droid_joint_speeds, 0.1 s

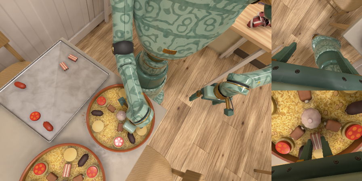R joints 23 -6 -18 84 133 130 90, 441 -105 825, 0 0 -100, -88 47 0, 24. L joints 32 52 -59 128 87 -114 103, 301 217 890, 0 -1 -100, 0 -100 1, 110. Torso joints 402. Base. Camera 554 -181 1518, -36 10 -93, -12 98 15

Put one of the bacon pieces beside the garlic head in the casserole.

[-0.06, -0.05, 0.07, -0.07, 0.03, -0.18, 0.05, 0.81, 0.00, 0.00, 0.00, 0.00, 0.00, 0.00, 0.00, 0.00, 0.000, 0.000, 0.000, 0.00]
